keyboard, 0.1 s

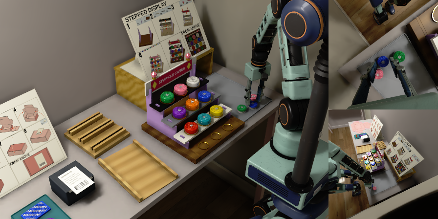R 388 1153 1586, 0 100 0, -91 0 -42, 46. Base. Camera 1206, -1 61 79, 100 1 0

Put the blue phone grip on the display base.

> f6
